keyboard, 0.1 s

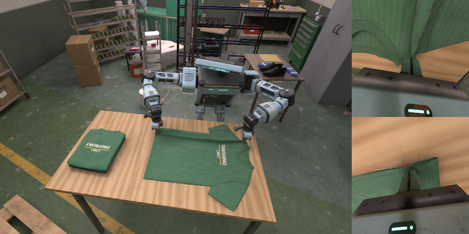R -130 1001 992, 0 100 0, 14 0 99, 4. L 494 1002 906, 1 100 0, 14 0 99, 4. Base. Camera 1045, 1 65 76, 100 -1 0

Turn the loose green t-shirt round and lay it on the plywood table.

R> a1 r13 x2 L> r13 s1 x1
